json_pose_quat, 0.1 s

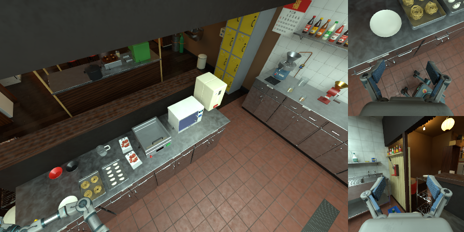R 726 8 452, 86 40 31, 42 -91 0, 96. L 442 -122 141, 38 -55 -74, -82 -57 0, 96. Base. Camera -283 -464 1552, 28 -58 -77, -89 -45 1
{"right": {"position": [0.726, 0.008, 0.452], "rotation": [0.175, -0.575, -0.128, -0.789], "gripper": 0.096}, "left": {"position": [0.442, -0.122, 0.141], "rotation": [0.165, 0.828, -0.432, 0.318], "gripper": 0.096}, "base": [0.000, 0.000, 0.000]}

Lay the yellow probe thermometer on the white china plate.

{"right": {"position": [0.727, 0.007, 0.451], "rotation": [0.175, -0.575, -0.127, -0.789]}, "left": {"position": [0.442, -0.122, 0.140], "rotation": [0.164, 0.828, -0.432, 0.318]}, "base": [0.055, 0.024, -0.109]}
